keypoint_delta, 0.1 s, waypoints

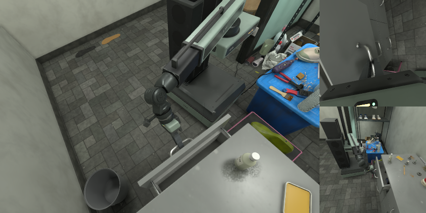R 22 680 201, 33 82 -48, -46 58 68, 12. Camera 1351, -8 86 51, 100 10 0

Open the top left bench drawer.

R482500528493507507504493491
